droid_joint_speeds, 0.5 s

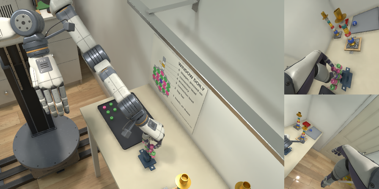R joints 102 2 -81 73 -116 90 -111, 618 91 494, 0 0 -100, 100 0 0, 96, tips 15 -12 123, 21 106 124, 4 106 125, -13 107 122, -28 104 102. L joints 46 17 -14 53 -6 -71 50, 721 387 154, 0 0 -100, -70 -72 0, 5, tips 15 -33 124, 16 -60 125, 7 -45 63, -10 -43 56, -22 -42 51. Torso joints 846. Camera 1181 33 1095, -57 35 -74, 47 88 6

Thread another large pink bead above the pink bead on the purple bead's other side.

[0.00, 0.00, 0.00, 0.00, 0.00, 0.00, 0.00, 0.00, 0.000, 0.000, 0.000, 0.000, 0.000, 0.000, 0.000, 0.000, 0.000, 0.000, 0.000, 0.000, 0.000, 0.000, 0.000, 0.00, -0.01, 0.00, -0.04, -0.01, 0.04, 0.01, 1.00, 0.001, 0.003, 0.002, -0.001, -0.007, 0.004, 0.000, 0.000, 0.000, 0.000, 0.000, 0.000, 0.000, 0.000, 0.000, 0.000]
